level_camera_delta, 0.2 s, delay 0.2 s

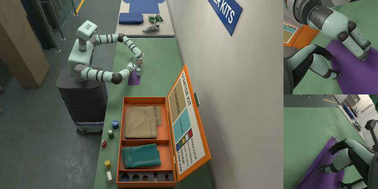R -107 1213 1364, 0 100 0, -1 0 100, 48, tips 12 9 105, 18 69 105, 3 70 105. L -31 1214 1363, 0 100 0, -1 0 100, 47, tips 12 -9 105, 17 -69 105, 3 -69 105. Base. Camera 1238, 0 74 67, 100 0 0

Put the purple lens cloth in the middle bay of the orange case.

R501502500500500500501t500501500i500500500m500500500 L500503500500500500501t500501500i500500500m500500500 B500500500
